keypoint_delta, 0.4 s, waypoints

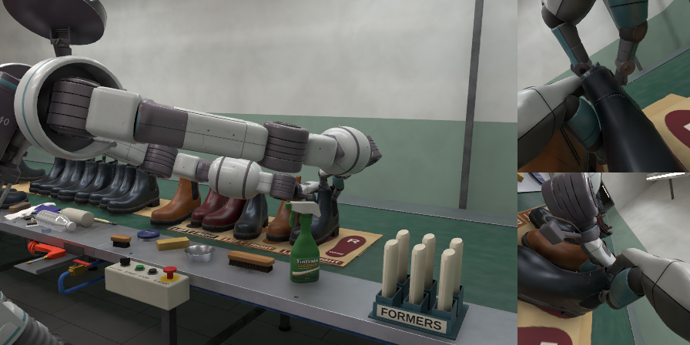R 268 348 1624, 11 89 44, -71 -24 66, 1, tips 20 51 152, 29 69 153, 6 76 154. L 235 422 1700, 36 83 42, -46 55 -69, 119, tips 18 17 150, 30 -128 154, 6 -131 154. Base. Camera 1253, 0 16 99, 100 -1 0

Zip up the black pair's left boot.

R499505501496499502502501496t508529487i500485493m500489495 L507468509517492500499503492t509494502i500498500m500499500 B500500500
